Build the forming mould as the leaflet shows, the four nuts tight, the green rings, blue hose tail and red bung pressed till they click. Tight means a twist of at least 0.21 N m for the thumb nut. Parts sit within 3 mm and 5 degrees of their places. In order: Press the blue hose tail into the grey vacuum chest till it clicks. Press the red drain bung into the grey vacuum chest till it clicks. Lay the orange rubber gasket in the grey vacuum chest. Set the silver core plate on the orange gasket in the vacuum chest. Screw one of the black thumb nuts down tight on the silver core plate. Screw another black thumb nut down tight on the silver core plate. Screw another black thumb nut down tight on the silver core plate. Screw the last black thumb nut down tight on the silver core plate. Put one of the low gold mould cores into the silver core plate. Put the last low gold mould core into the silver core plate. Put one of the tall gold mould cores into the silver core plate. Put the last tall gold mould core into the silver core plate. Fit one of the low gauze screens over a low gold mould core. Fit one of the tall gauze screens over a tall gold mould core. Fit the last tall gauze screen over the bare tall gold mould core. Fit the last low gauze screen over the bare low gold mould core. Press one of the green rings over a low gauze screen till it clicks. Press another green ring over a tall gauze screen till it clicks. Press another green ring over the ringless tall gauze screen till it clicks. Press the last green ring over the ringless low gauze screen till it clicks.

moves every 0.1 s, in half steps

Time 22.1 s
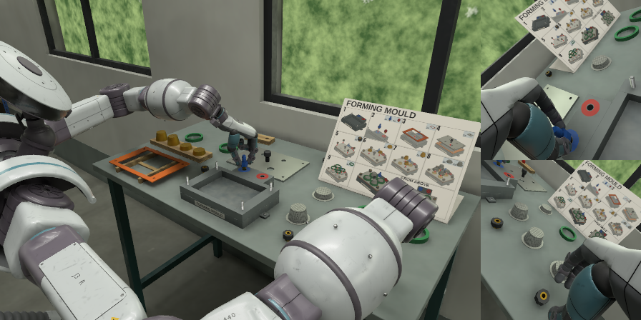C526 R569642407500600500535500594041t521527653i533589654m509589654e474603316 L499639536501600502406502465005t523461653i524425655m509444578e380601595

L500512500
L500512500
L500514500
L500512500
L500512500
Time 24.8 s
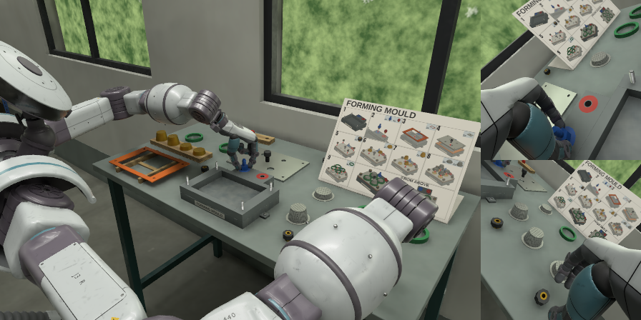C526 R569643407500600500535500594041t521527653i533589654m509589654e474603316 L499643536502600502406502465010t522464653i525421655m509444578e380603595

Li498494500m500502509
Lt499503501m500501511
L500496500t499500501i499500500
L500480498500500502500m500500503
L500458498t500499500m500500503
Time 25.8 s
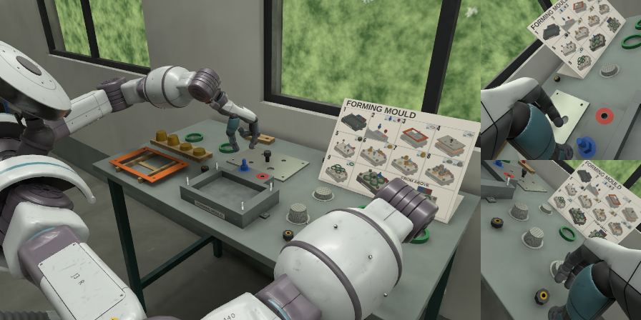C526 R569643407500600500535500594041t521527653i533589654m509589654e474603316 L500626543501600503406502465019t521470654i523414655m509445593e378595595

L508484624
L507492636500498500500e454508521
L507498634e464506516
L509502634500498498500e467508514
L509502634498498498500e473508511
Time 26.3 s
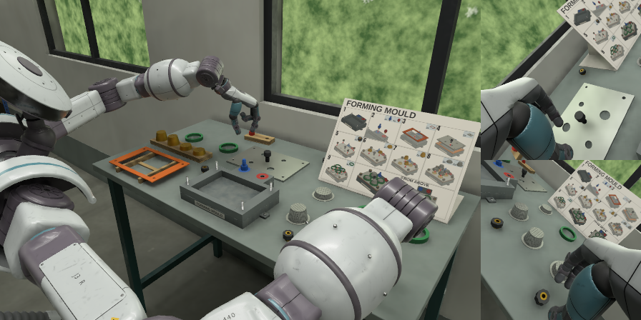C526 R569642407500600500535500594041t521527653i533589654m509589654e474603316 L502624575500600502407501464020t521470654i523414655m509445593e369597599

L509508634e481512508
R500500500 L509512634500498500500e490512503
L509516634500496500500e496512500
L508516632e504510500
L506524632e508514497
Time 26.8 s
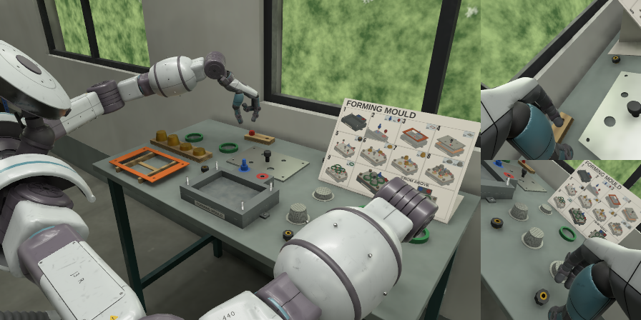C526 R569642407500600500535500594041t521527653i533589654m509589654e474603316 L504626609499600500407499462020t521470654i523414655m509445593e367599600

L508526626e513514494
L508528610502498498500e517512492
L505536584e519516494
L504530556
L503526530
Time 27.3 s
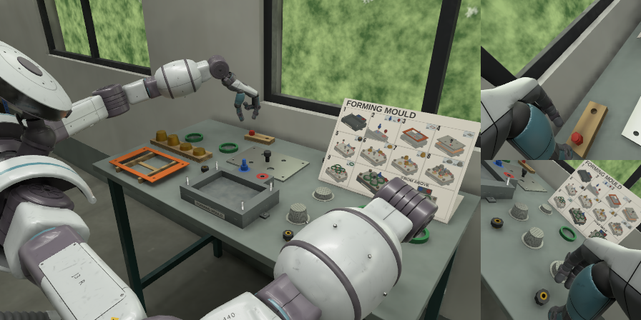C526 R569643407500600500535500594041t521527653i533589654m509589654e474603316 L505634635500600499408499462020t521470654i523414655m509445593e372603598

L503514510
hold
hold
L508514495500498500500
L513530491500496500500
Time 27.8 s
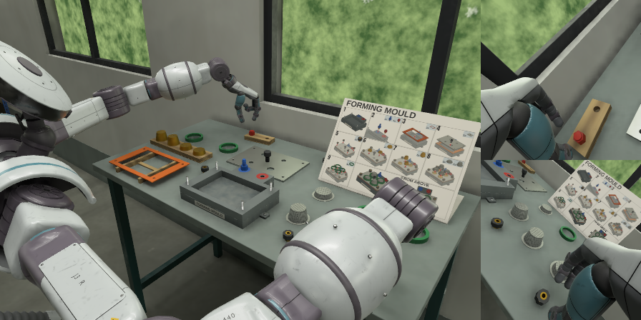C526 R569642407500600500535500594041t521527653i533589654m509589654e474603316 L506636636500600500408500461020t521470654i523414655m509445593e373604598

L519540486500494500500
L517538486502494500500
L511536491
L504536496500498500500
L500532500
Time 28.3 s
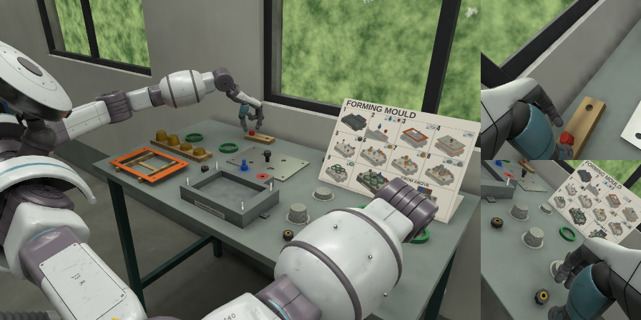C526 R569642407500600500535500594041t521527653i533589654m509589654e474603316 L509646633500600500409500458020t521470654i523414655m509445593e374608597

L498526502
L498514502e500500502
hold
hold
Lt500497500i500502500
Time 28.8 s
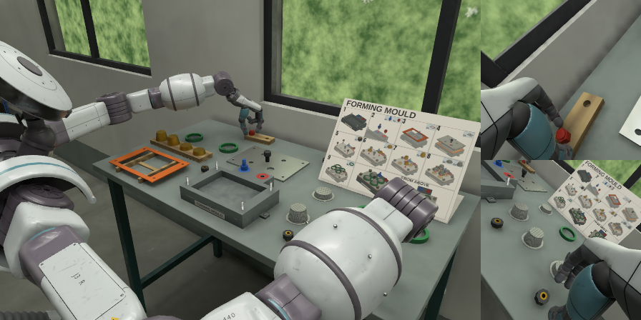C526 R569642407500600500535500594041t521527653i533589654m509589654e474603316 L509649634500600500409500458020t521470654i523414655m509445593e374609598

Lt500493500i500505500
hold
Lt500494500i500505500
Lt500495500i501505500
Lt500495500i501505500
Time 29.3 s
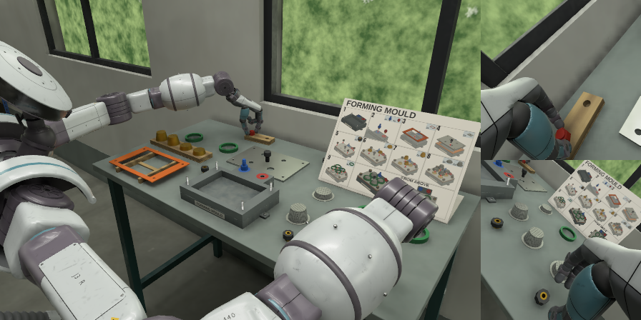C526 R569642407500600500535500594041t521527653i533589654m509589654e474603316 L509649634500600500409500458008t522462654i523420655m509445593e374609598

Lt500499500i500501500
Lt501487496i502513496m500500498
Lt503473490i505526490m500501496
Lt504464484i506535484
Lm500500496
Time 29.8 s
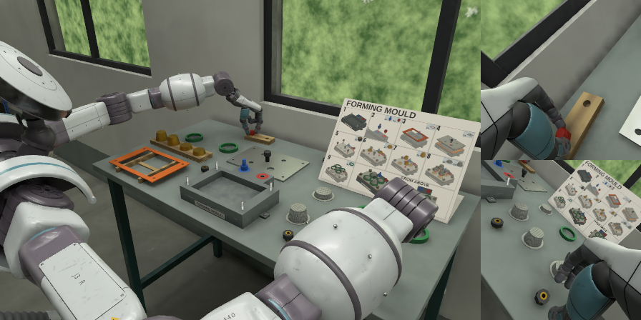C526 R569642407500600500535500594041t521527653i533589654m509589654e474603316 L509649634500600500409500458003t521458653i526423655m509446590e374609598

Li504536484m500500496
Lt507467486m500500496
Lt509467486m500500496
hold
Lm500500496
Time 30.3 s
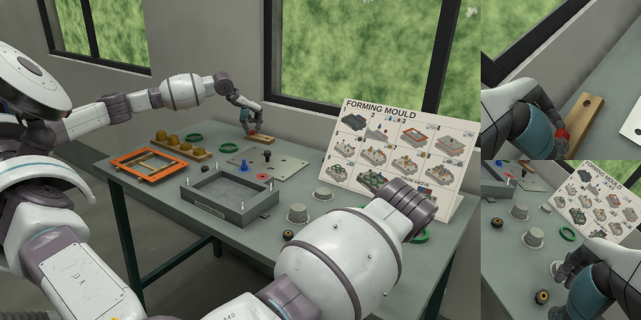C526 R569642407500600500535500594041t521527653i533589654m509589654e474603316 L509649634500600500409500458003t519458652i524423655m509446584e374609598

L500492500
L500484500t509466486i506535485m500500496
L500474500
L500468498m500499498
L500456500
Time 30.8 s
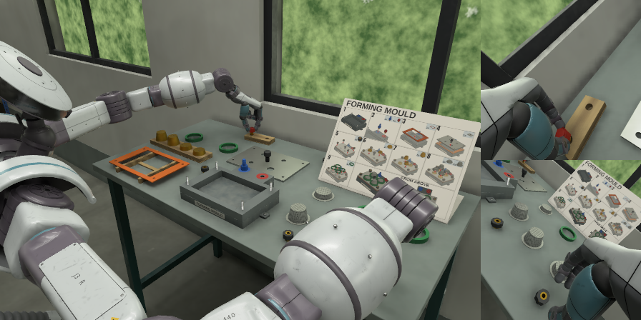C526 R569642407500600500535500594041t521527653i533589654m509589654e474603316 L509645634500600500409500458004t521458653i525423655m509445579e374608597

L502446496
L502442480
L503446455e496470500
L505458421500502502500e490474501
L506468393500504502500e492480503
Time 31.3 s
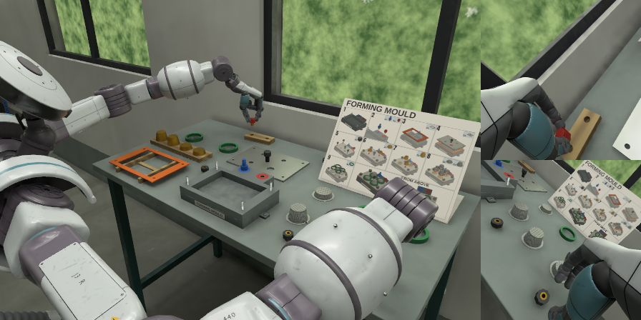C526 R569642407500600500535500594041t521527653i533589654m509589654e474603316 L510632625500600500409500458004t521458653i525423655m509445579e374601597

L508478372e492490501
L507484366498504500500e500492500
L507488362498504500500e510492495
L505496363498504502500t509465485m500499500e517494492
L509494362498504500500e523492489
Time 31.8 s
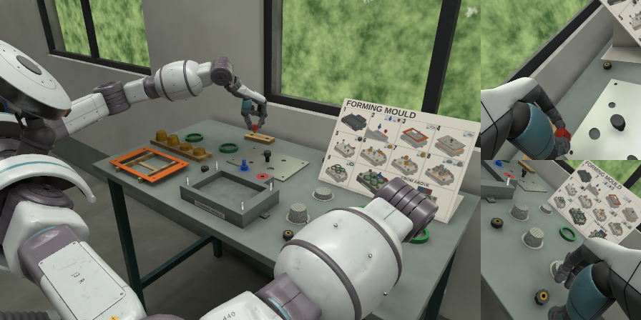C526 R569642407500600500535500594041t521527653i533589654m509589654e474602316 L511628591500600501408501461004t521458653i525423655m509445579e374599597

L507502362498504502500e529494487
L509500362498506500500e532494484
L507502362498506500500e536492482
L507506364
L507508364498504502500
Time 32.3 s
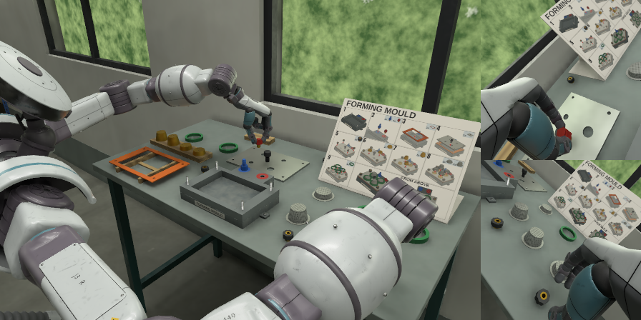C526 R569643407500600500535500594041t521527653i533589654m509589654e474603316 L513629557501600500407501464005t524459653i525423655m509444579e383597593

L508512368e549494470
L507518377500504502500
L504520393
L503524413t505465485i506535484
L504526445498502500500
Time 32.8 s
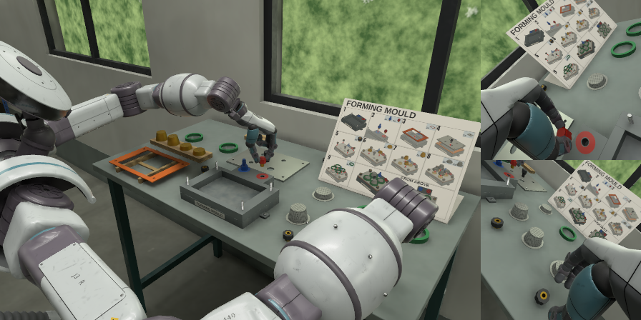C526 R569643407500600500535500594041t521527653i533589654m509589654e474603316 L514633527500600501406500466005t524459653i524423655m509444579e395597585

L502524468
L500516486
hold
hold
hold
L498502502
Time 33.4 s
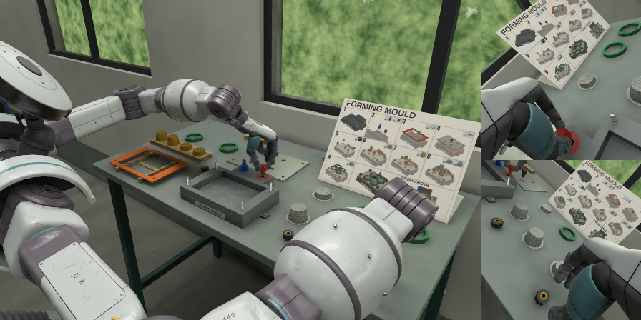C526 R569642407500600500535500594041t521527653i533589654m509589654e474603316 L515637523500600500406500467005t524459653i523423655m509444579e397600584

L498504502502504498500
L496506502504506496500
L496506500506506495500t504465485
L496506500504506498500
L498506498
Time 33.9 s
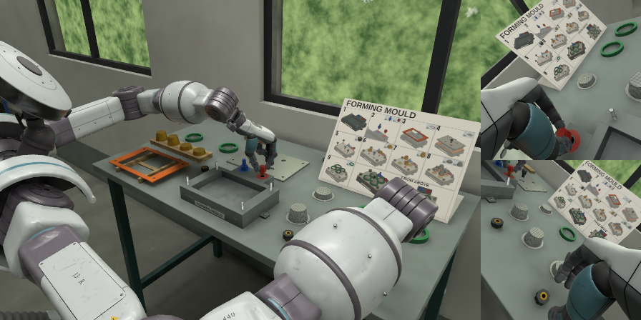C526 R569642407500600500535500594041t521527653i533589654m509589654e474603316 L514638523502600503404503471005t524459653i523423655m509444579e396601585

L500508500e500498500
L500510500e500498500
L500512500
L500514500
L500514500
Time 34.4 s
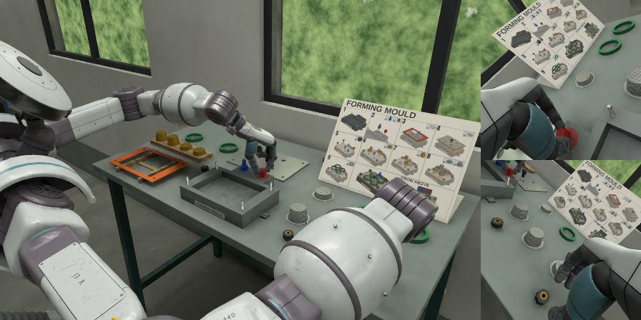C526 R569642407500600500535500594041t521527653i533589654m509589654e474603316 L514641523502600503404503472005t523459653i523423655m509444579e395601586

L500512500
L500512500
L500512500
L500512502t504466485
hold
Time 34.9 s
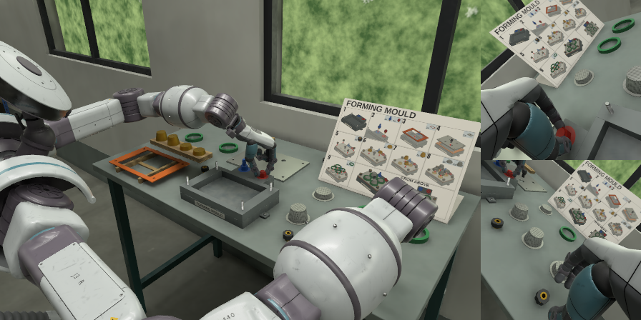C526 R569642407500600500535500594041t521527653i533589654m509589654e474603316 L514643523503600503404503472005t523459653i523423655m509444579e395603586

L500510502
hold
hold
L502502500500500500500t503466486
hold
L500502502
L500502502
L500500500
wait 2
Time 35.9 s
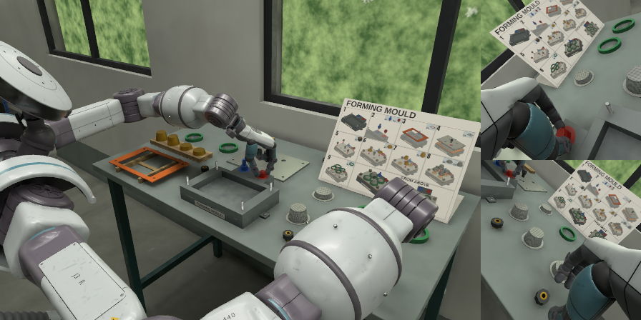C526 R569642407500600500535500594041t521527653i533589654m509589654e474603316 L514643523503600503404503472005t523459653i523423655m509444579e395603586

hold
R488490517500498500500 Lt502469488i506532486
R476478539502492500500 Lt501486496i503515496
R457460567504484498500 Lt501500500i500500501
R445450587506478497500 Lt500501500i499500500
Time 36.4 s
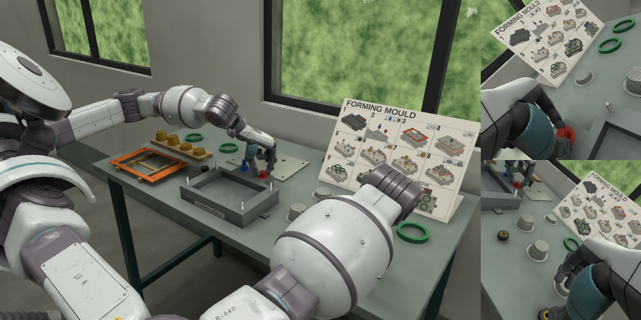C526 R563637417501600502528498596042t521527653i533589654m509589654e475603318 L514643523503600503404503472007t523461653i524421656m509444579e395603586

R436444598508472497500 Li499500499
R435444602510466499500 L500500500t500500499i500500499
R433444604512462501500 L500490502t500501499i500499499
R431446606512460501500 L500474502t500506500i500495500m500501502
R431448606512462501500e553524565 L500454502t499508500i499494500m500501507
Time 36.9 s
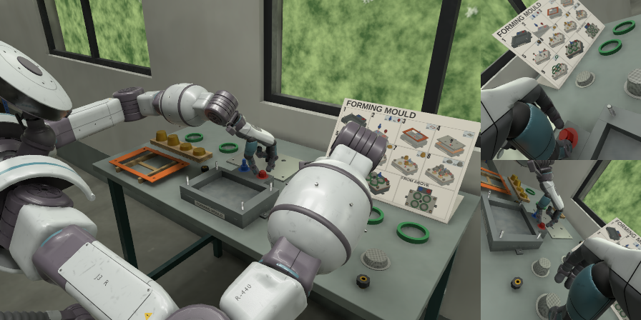C526 R546623443501599511497489599042t521527653i533589654m509589654e485609327 L514639523503600503404503472013t523464653i523417655m509445580e395602586

R433454606510466503500e552520567 L500440500t499506500i500496500m500500507
R438464597508472503500 L500446500t499502500i499500500m500500507
R447478584506480501500 L500464500i500501500m500501506
R464498558504488502500 L500484500i500501500
R478512537504492502500 Lm499501504
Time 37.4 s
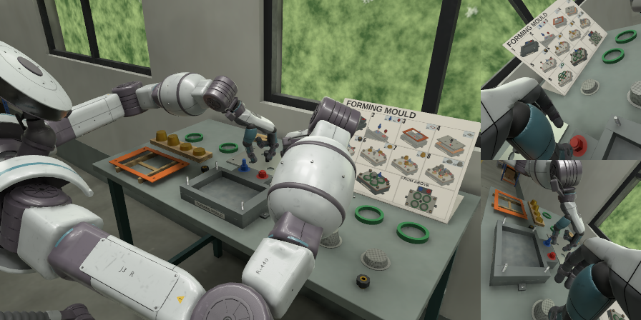C526 R533617464497599516479484596042t521527653i534589654m509589654e495614342 L514630524503600503404503472017t522468653i523416655m509446590e396597585

R490514515 Lm499500503
hold
hold
hold
L500500500
Lt499504502i500494502m500500506
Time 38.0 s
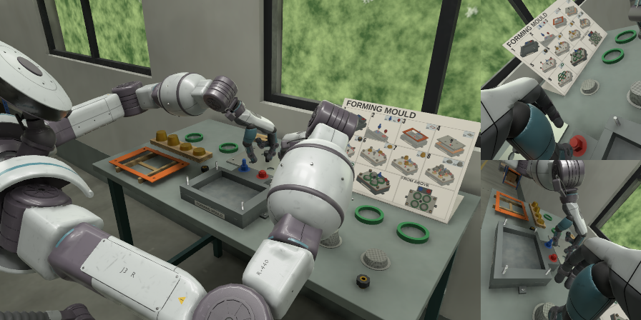C526 R532618465496598517478483596042t521527653i534589654m509589654e495615343 L514630523503600503404503472017t522468653i523415655m508446593e396597585

Lt499518503i500480502m499495525
Lt499532502i503467501m498469551
Lt500536498i506465498m498442552
Lt501528496i508477497m500432533
Li508488497m503459509
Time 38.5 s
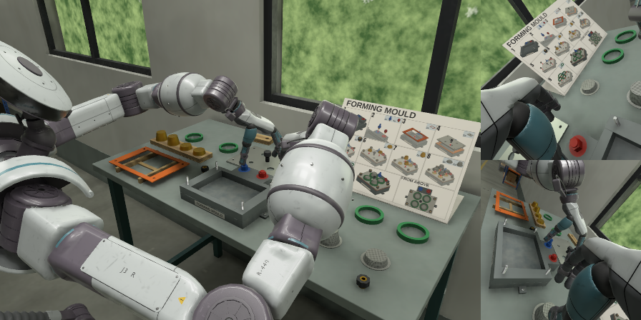C526 R532618465496598517478483596042t521527653i534589654m509589654e495615343 L514630523503600503404503472112t521510653i530373654m507383655e396597585

Lm503478500
hold
Lt500501500
L492498503t500493501i501500499m500505500
L475492513500502502500t500489501i500504499m500510500e477492515
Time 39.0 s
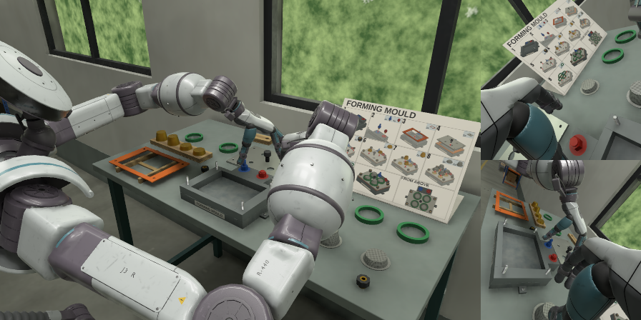C526 R532618465496598517478483596042t521527653i534589654m509589654e495615343 L513630524503600503404503472115t522511652i533377656m509374654e395597585

L449488528500508500500t500487501i500506499m500512500e451494532
L416486545500512500500t500489501i500507499m500511500e415498552
L392492558498516500500i500507499m500511500e388510563
L380494563498520502500i500509500m500511500e374514562
L378500564498524502500t499500498i500510500m500511500e365522557
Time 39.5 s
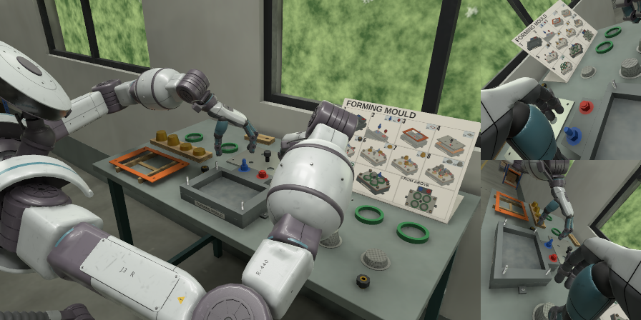C526 R532618465496598517478483596042t521527653i534589654m509589654e495615342 L489627536503600502401503485086t522497654i533389655m509392654e373597598

L378498564500526502500t499496499i500511500m500511500e357518550
L378500566498528502500t500492499i500511500m500511500e354520540
L376500566498530502500t500490500i500511500m500511500e348518531
L376502566498532504500t500489500i500510500m500506500e351518520
L376502566498534504500t500489500i500505500m500505500e354518510
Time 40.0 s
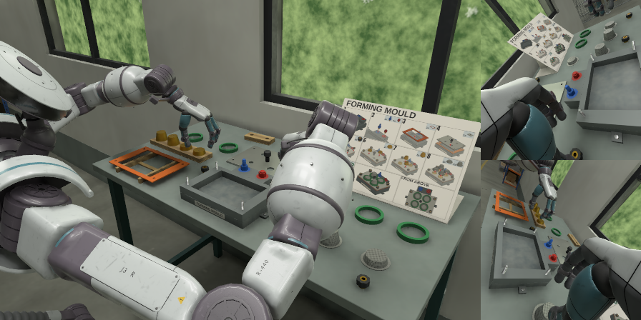C526 R532618465496598517478483596042t521527653i534589654m509589654e495615342 L458628552503600502401503511058t521485653i533406655m509407654e335602607

L378504566498534504500t500489500i500505500m500504500e353518502
L378508566498534502500t500499500i500501500m500501500e358516491
L378506566498534502500t501491499i500508499m500506499e363510483
L376508566498534504500t500499500i500502500m500501500
L376510566500532504500t500496500
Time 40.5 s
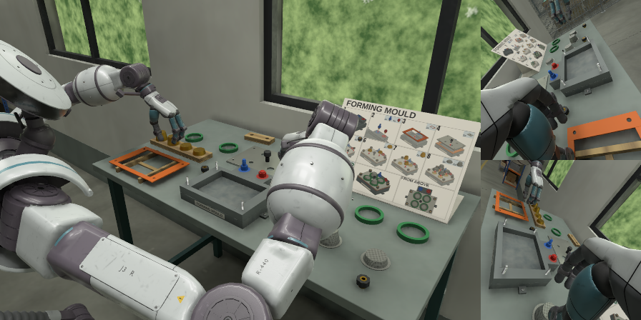C526 R532618465496598517478483596042t521527653i534589654m509589654e495614342 L427629568502600501409502540043t522475653i533412654m509412654e299606604

L378512566500528504500t500494500i500502500m500502500
L378514564498526504500t499500500i500499500m500499500
L378516564498524504500t500499500
L384520561500520504500
L397522556500516504500
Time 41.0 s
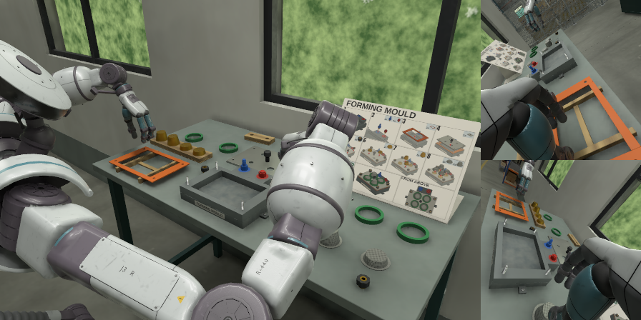C526 R532618465496598517478483596042t521527653i534589654m509589654e495614342 L397633584501600501419501558042t522473653i533411654m509411654e270605593

L418526543500512504500
L445526530498510504500
L470522517
L489514509500502502500
hold
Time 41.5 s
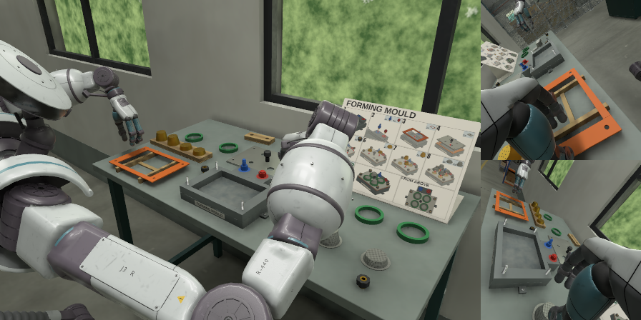C526 R532618465496598517478483596042t521527653i534589654m509589654e495614342 L386638589500600500422500563042t522473653i533411654m509411654e260604587

L500500500
hold
L498506498
L493520495500502502500
L491532493
L491536493500502502500
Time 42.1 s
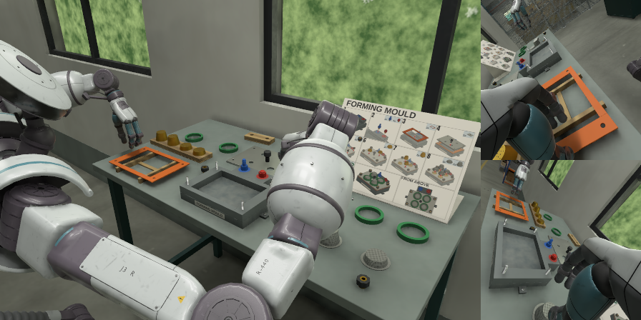C526 R532618465496598517478483596042t521527653i534589654m509589654e495614342 L385642588499600500423499564042t522473653i533410654m509411654e259604587

L493538495500502502500
L496542498
L498542500
L500534500
L500522500
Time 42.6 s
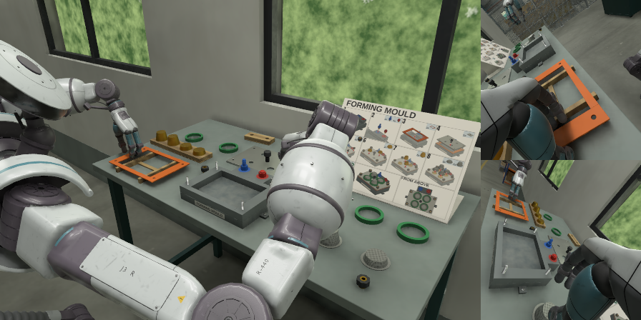C526 R532618465496598517478483596042t521527653i534589654m509589654e495614342 L384652588498600500424498564042t522473653i533410654m509411654e258604586

hold
L500502500
Li500501500
Lt500496500i500504500m500504500
Lt500493500i500507500m500507500
Lt500490500i500510500m500510500
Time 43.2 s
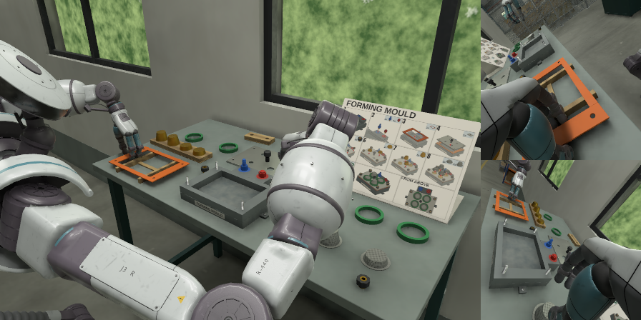C526 R532618465496598517478483596042t521527653i534589654m509589654e495614342 L384653588498600500424498564035t522470653i533414655m509414654e258604586

Lt500490500i500511500m500504500
Lt500492498i500503499m500503499
Lt502477493i499509497m499509496
Lt504465487i498516494m499516493
Lt504465487
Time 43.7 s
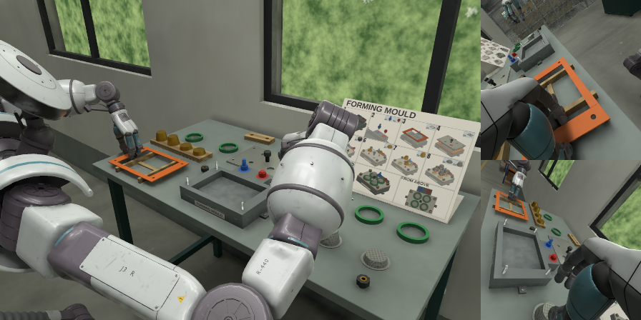C526 R532618465496598517478483596042t521527653i534589654m509589654e495614342 L384653588498600500423498564029t522466653i534417655m509417654e258604586

Lt504464487i497520494m499519493
hold
hold
Lt501487495i499510497m500508498
Lt498520508i502492503m501491506
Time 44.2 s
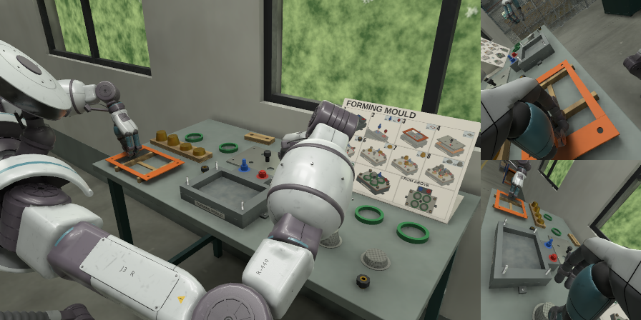C526 R532618465496598517478483596042t521527653i534589654m509589654e495614342 L384653588498600500424498564000t523441646i532429652m508434649e258604586

Lt498517508i502496503m501493506
Lt499509504i500498501m500496503
Lt501485494i499509497m500509496
Lt504470487i497516494m499515493
Lt503474488m499512494
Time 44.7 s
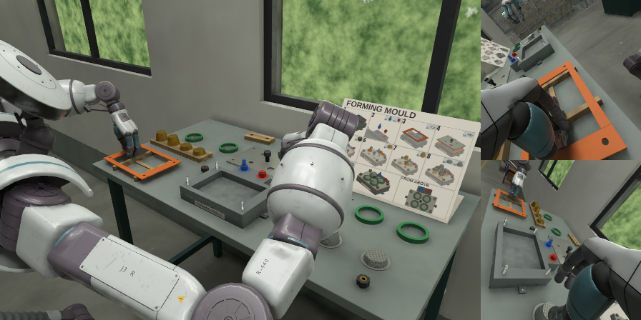C526 R532618465496598517478483596042t521527653i534589654m509589654e495614342 L384653588498600500424498564000t523443648i533431652m509434651e258604586

Lt501494497i499501499m500499499
Lt499518504i501487502m500484503
Lt499531505i502480503m500477504
Lt499530504i502482502m500480503
Lt499519502i501488501m500488501
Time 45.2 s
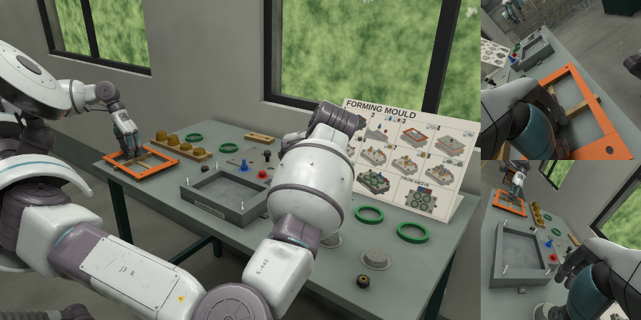C526 R532618465496598517478483596042t521527653i534589654m509589654e495614342 L384653588498600500424499564032t522467652i534414655m508415654e258604586

Lt500510501i500494500m501494501
Lm501496501
hold
hold
L500496500t500501500i500499500
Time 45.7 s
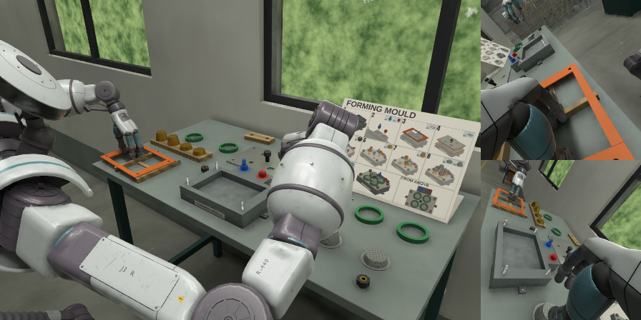C526 R532618465496598517478483596042t521527653i534589654m509589654e495614342 L384653588498600500423499564046t521476653i534409655m509410654e258604586

L500480500i499500500
L502462500t500499500i500501500m500499500
L504446504t500498500i500502500m500502500
L505444506t500497500
L507454509
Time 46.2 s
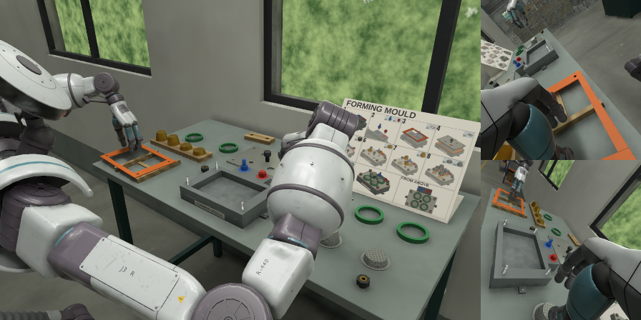C526 R532618465496598517478483596042t521527653i534589654m509589654e495614342 L385643588498600500424498564044t521475653i534410655m509410655e259604587

L509472509
L507488507
hold
hold
hold
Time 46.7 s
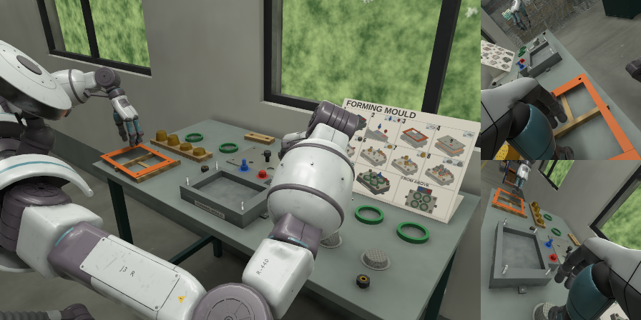C526 R532618465496599517478483596042t521527653i534589654m509589654e495614342 L386639590498600500424498564043t521473653i534411655m509410655e262604588

L483502510500502500500
L466504524498504500500
L452508536498508500500
L448512538500512500500
L455522533500510500500
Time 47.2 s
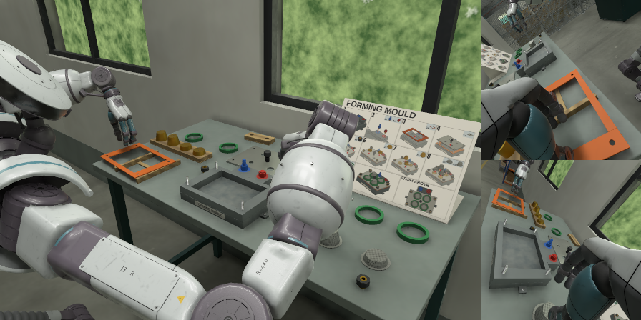C526 R532618465496598517478483596042t521527653i534589654m509589654e495614342 L378641596499600500427499568043t522473653i534411655m509410655e257603585

L465532526500508500500
L479544514
L492548505500502502500
L500542500
L502530500
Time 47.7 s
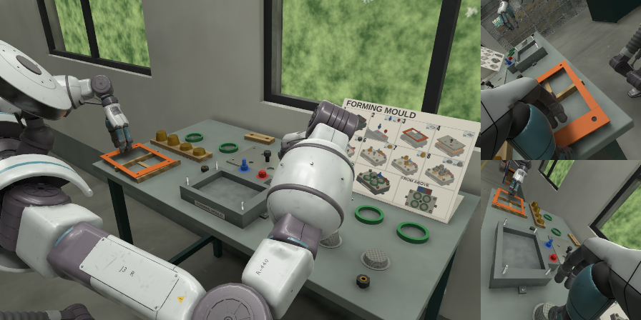C526 R532618465496598517478483596042t521527653i534589654m509589654e495614342 L373651599498600499430499571042t521473653i534411655m509410655e254602583

L500514500
hold
hold
L500500500t500497500i500504500m500504500
Lt500493500i500507500m500508500
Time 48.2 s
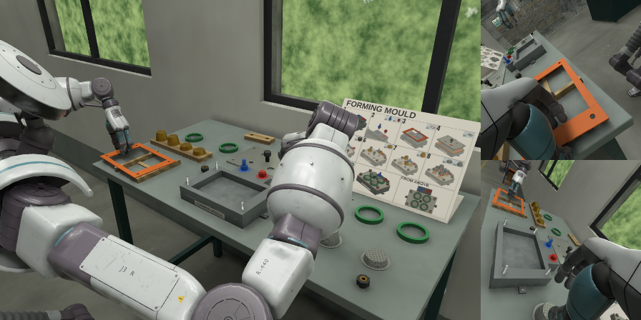C526 R532618465496598517478483596042t521527653i534589654m509589654e495614342 L373653599498600499430499571041t522473653i534411655m509411655e254602583

Lt500491500i500510500m500511500
Lt500489500i500499500m500511500
Lt500494498i500502499m499503498
Lt502480494i499509497m499508495
Lt503468488i498516495m499515492
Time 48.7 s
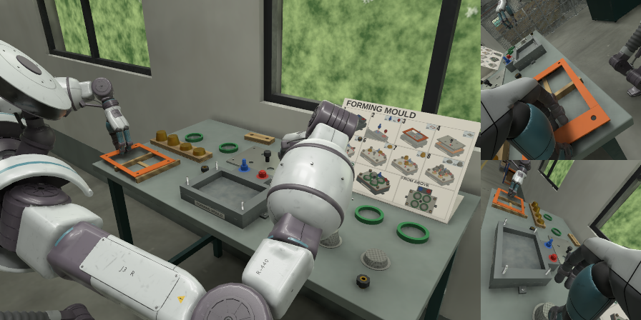C526 R532618465496598517478483596042t521527653i534589654m509589654e495614342 L373653599498600499430499571030t522467653i534417654m509417655e254602583

Lt504465487i498517495m499518492
Lt503471489i498516496m499516494
Lt501489496i499509498m499507498
Lt498522508i501491503m501490506
Lt498518508i501494503m501493506
